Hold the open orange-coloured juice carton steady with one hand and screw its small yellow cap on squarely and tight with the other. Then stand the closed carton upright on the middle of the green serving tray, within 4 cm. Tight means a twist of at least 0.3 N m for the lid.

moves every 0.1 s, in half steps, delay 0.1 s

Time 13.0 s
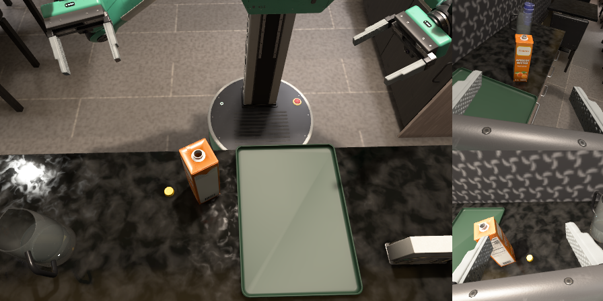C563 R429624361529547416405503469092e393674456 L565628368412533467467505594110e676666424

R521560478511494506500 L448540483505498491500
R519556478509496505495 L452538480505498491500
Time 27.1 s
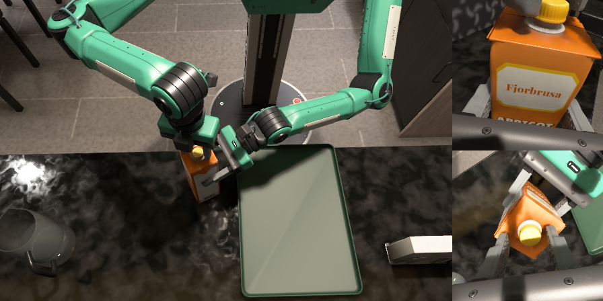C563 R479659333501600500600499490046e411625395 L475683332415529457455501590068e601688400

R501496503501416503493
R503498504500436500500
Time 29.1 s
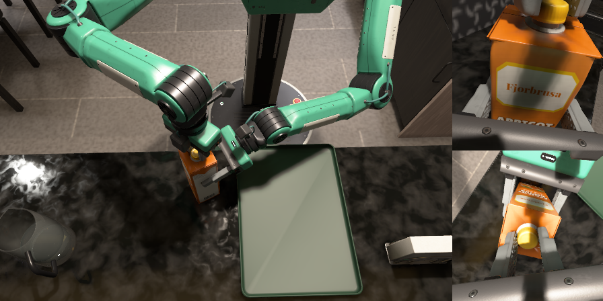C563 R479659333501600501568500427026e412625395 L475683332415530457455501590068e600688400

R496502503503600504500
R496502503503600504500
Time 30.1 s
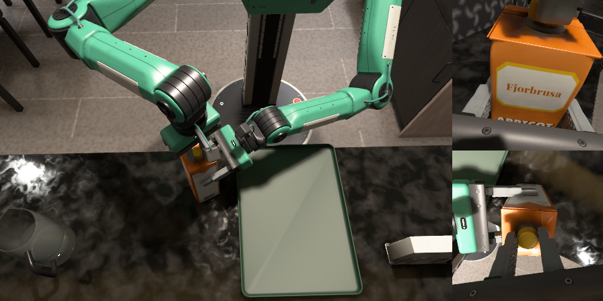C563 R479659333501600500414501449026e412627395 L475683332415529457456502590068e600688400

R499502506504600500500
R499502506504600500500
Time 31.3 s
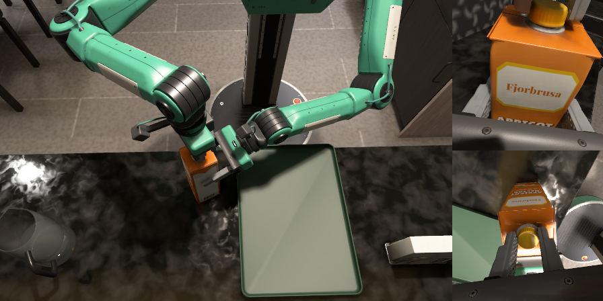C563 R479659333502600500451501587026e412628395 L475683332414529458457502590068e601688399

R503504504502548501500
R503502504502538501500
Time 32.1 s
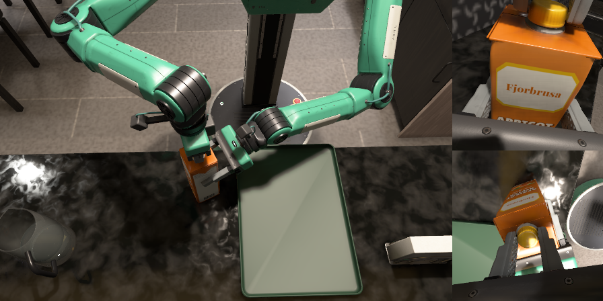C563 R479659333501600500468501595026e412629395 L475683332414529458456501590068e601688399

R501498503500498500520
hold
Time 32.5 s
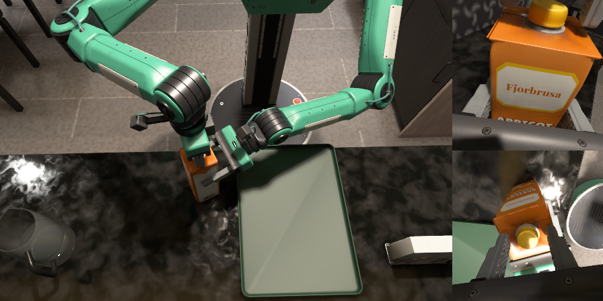C563 R479659333502600500467501594046e412629395 L475683332414529459457501590068e601688399

R504488502
R504468502e502472496
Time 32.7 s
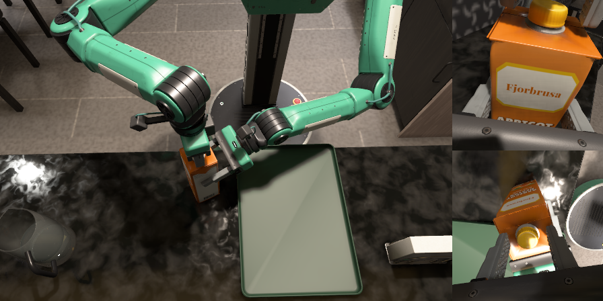C563 R479659333502600500467501594046e412629395 L475683332414529459457501590068e601688399

R498446504496500500505e492444502 L503496504
R492428507488500500500e484434512 L503492504
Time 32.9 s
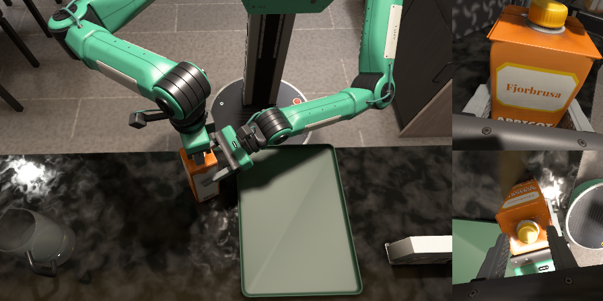C563 R479654333502600499467502594051e411623395 L475683332414529459457501590068e601688399

R484430509479500500504e477452522 L501480503
R477442513470500500500 L503460504
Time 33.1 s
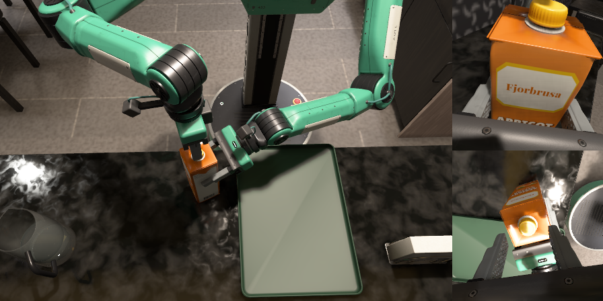C563 R477646333501600492467508594055e409617398 L475682332414530459457501590068e601687399

R471460516464502499503 L503444504
R468462517462502499500 L502442505
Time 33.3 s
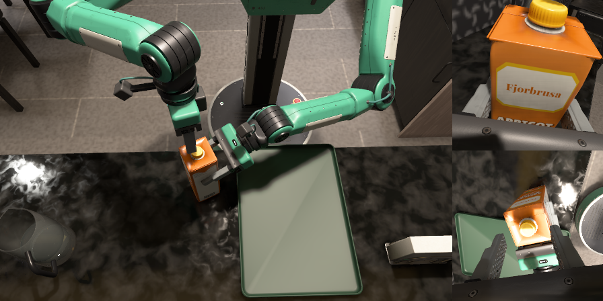C563 R474642335502598479467520592058e404616403 L475677332414530459457501590068e601686397

R468466517462500502504 L502458505
R471464516462500502500 L503476504
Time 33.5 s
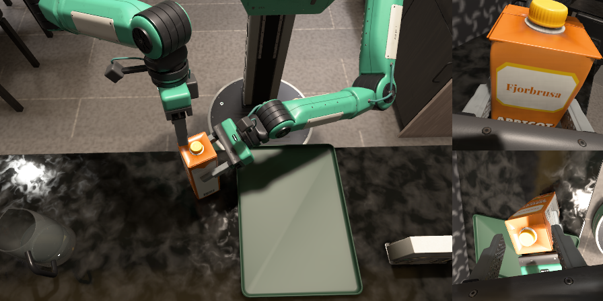C563 R470639336501594465467533589062e398616409 L475673333414530459457501590068e601685396

R473464515463500500503
R473468515466500500500
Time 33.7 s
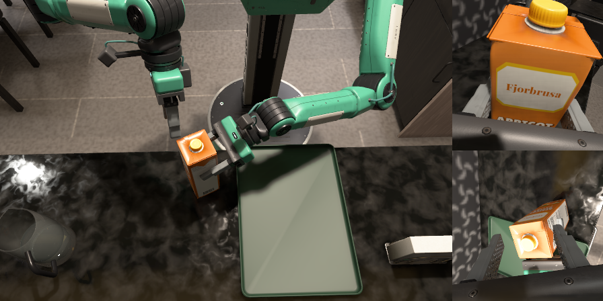C563 R467635338501588453467545583065e394616415 L475673332414530459457501590068e601685396

R477472513470500500500
R483478511478500499500
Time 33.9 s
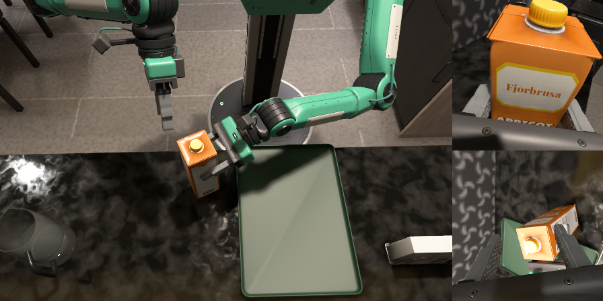C563 R464632339501582443467554578065e391617420 L475673332414530459457501590068e601685396

R492484507487500500500
R498492504
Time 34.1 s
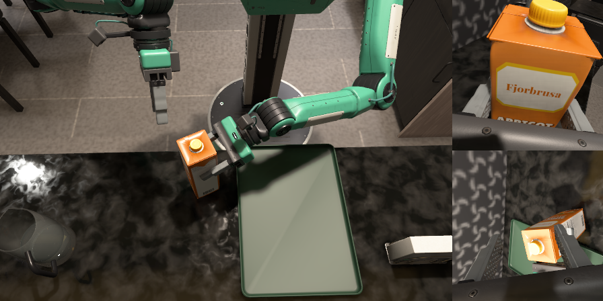C563 R462630339501579439468558575065e389617423 L475673332414530459457501590068e601685396

R503496504
hold
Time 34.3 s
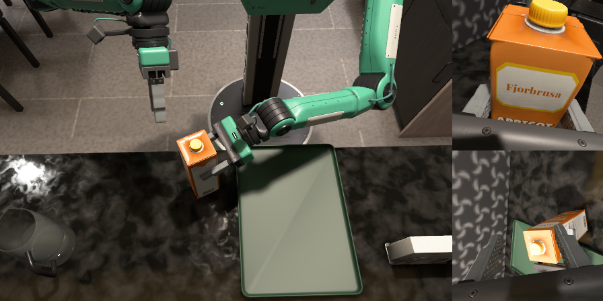C563 R462630339501579438468559574065e389617423 L475673332414530459457501590068e601685396

hold
hold
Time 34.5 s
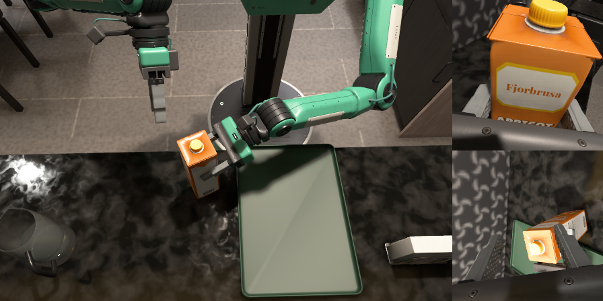C563 R462630339501579439468558574065e389617423 L475673332414530459457501590068e601685396

L503492504498500504500
L502492505
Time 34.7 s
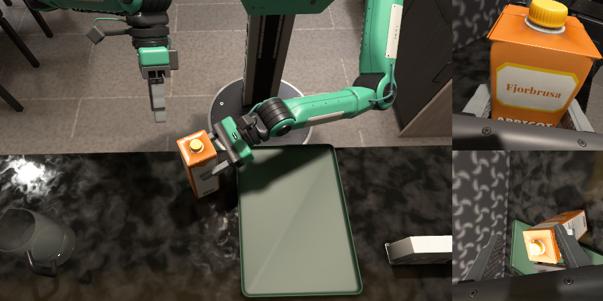C563 R462630339501579439468558574065e389617423 L475673332414529459457501590068e601685396

R504498505
L502494505500500500500
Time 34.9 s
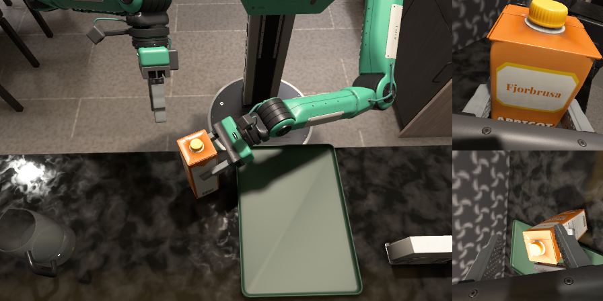C563 R462630339501579439468558574065e389617423 L475673333414529459457501590068e601685396

L503494504
hold
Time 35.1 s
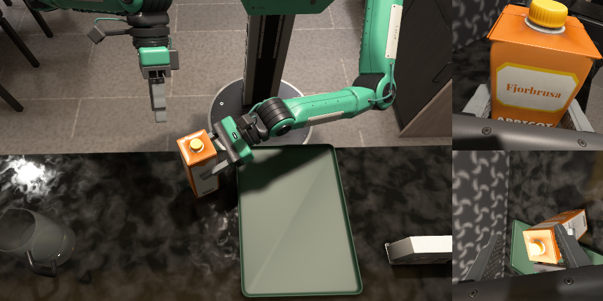C563 R462630340501579439468558574065e389617423 L475673333414529459457501590068e601685396

L505492503
L522492498
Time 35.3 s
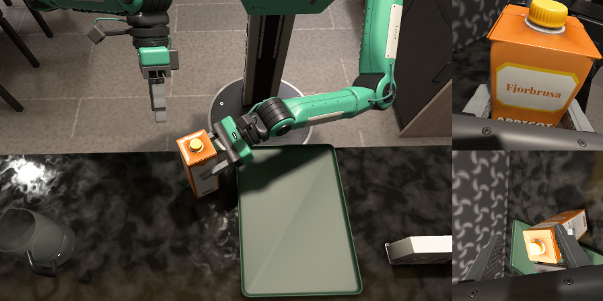C563 R462630340501579439468558574065e389617423 L475673333414529459457501590068e601685396

L541492493
L566494484
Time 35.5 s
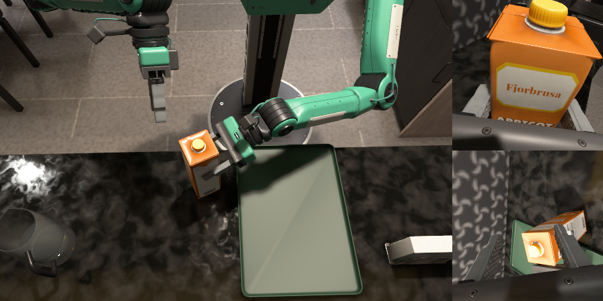C563 R462631340501579439468558574065e389617423 L479673331414529459457501590068e604685396

L584492480
L600494475e582480499
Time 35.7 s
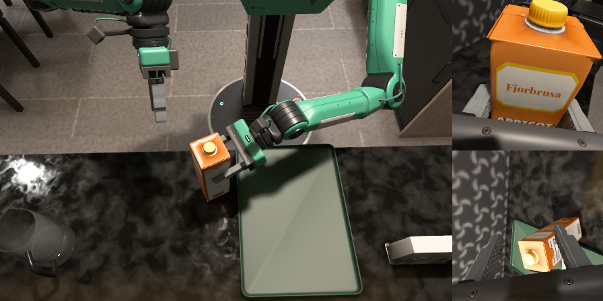C563 R462630340501579439468558574065e389617423 L487673329414529459457501590068e611684396

L606492474499500502500e586476501
L607492472e584476505
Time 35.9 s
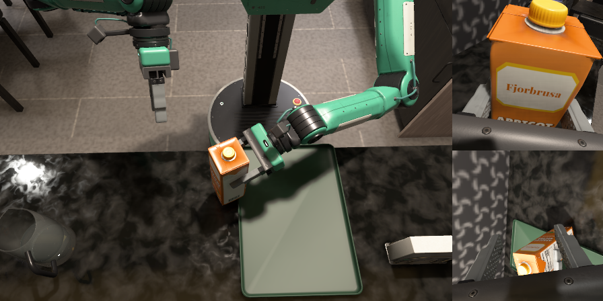C563 R463630340501579439468558574065e389617423 L498673326414529459457500590068e621682396

L606492474e579478507
L607492472e576478512
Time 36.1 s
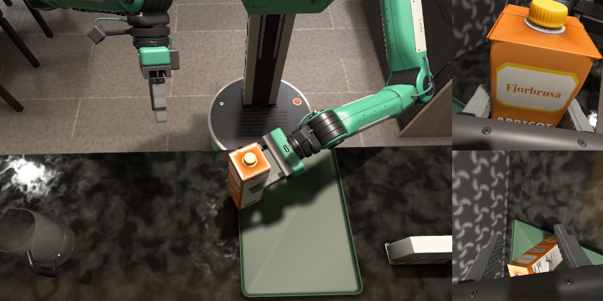C563 R463631340501579439468558574065e389617423 L509673322414529459457500590068e630679397

L607492472e569480515
L604492473499500502500e561482517
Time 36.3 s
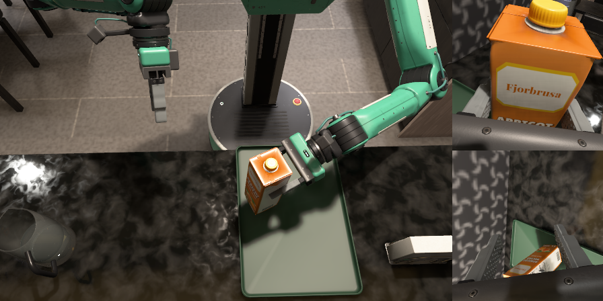C563 R462630340501579439468558574065e389617423 L520673319414529459457500590068e637677399

L599496474
L580506478
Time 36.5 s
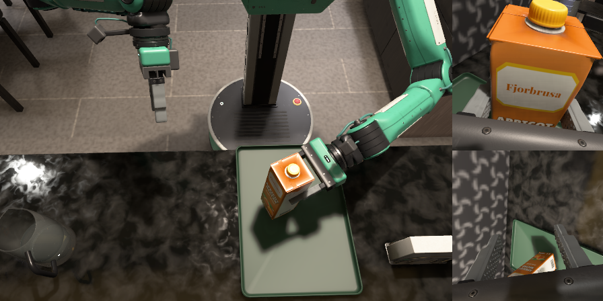C563 R463630340501579439468558574065e389617423 L530673316414529459457500590068e643676401

L558520486
L530526496
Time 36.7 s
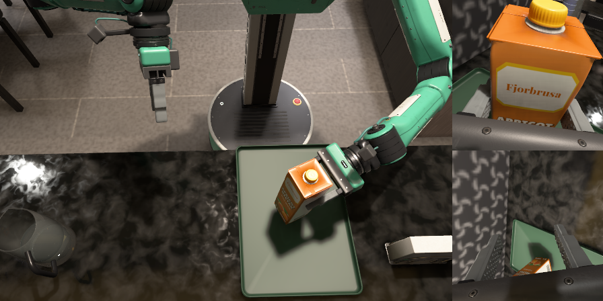C563 R463630340501579439468558574065e389617423 L537675314414529459457500590068e646676403

L511526501
L503524504
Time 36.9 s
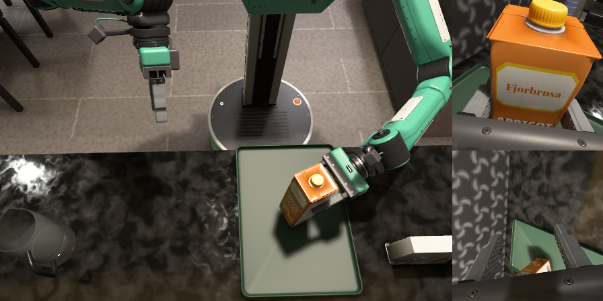C563 R463630340501579439468558574065e389617423 L538679313414529459457501590068e646678404

L501522503
L501510503
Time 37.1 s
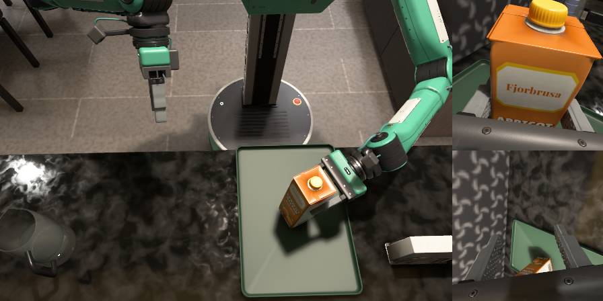C563 R462630340501579439468558574065e389617423 L538682313414529459457500590068e646679405

hold
L502494505499500502500
